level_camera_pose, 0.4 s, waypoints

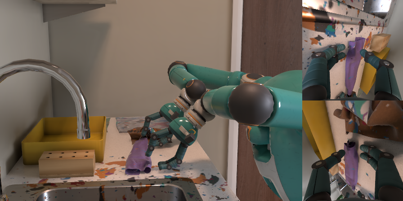R -6 374 1281, -69 72 -9, 71 70 8, 36, tips 0 -27 146, 12 26 147, -12 26 147. L 13 371 1050, -71 70 -7, -70 -71 -7, 36, tips 0 27 145, 12 -26 146, -12 -26 146. Base. Camera 412, 0 18 98, 100 1 0
R499594570431572491571570508036t500500500i500500500m500500500 L503593512429570493430429493036t500500500i500500500m500500500 B500500500

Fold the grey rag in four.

R506586571431572491571570508036i500501500 L511585513429571493430429493036
